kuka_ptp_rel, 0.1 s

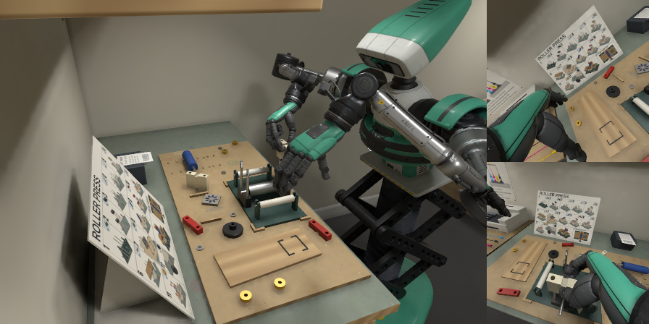R joints 118 57 -90 134 68 -62 100, 464 -28 984, 2 52 -85, 100 -6 -1, 12, tips 15 31 124, 25 58 126, 6 59 125, -10 43 56, -22 42 51. L joints 94 56 -49 108 67 -97 42, 558 237 1041, 0 0 -100, -100 0 0, 96, tips 15 12 123, 21 -106 124, 4 -106 125, -12 -107 122, -28 -104 102. Torso joints 161. Base. Camera 898 767 1415, -31 -82 -47, -94 35 1

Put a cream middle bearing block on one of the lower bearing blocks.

R: PTP_REL {A1 -0.14, A2 -0.03, A3 -0.08, A4 0.17, A5 -0.32, A6 0.01, A7 0.25}
R: GRIP(0.5)
R: SET_thumb({thumb_x 1.7, thumb_y -0.1, thumb_z 0.1})
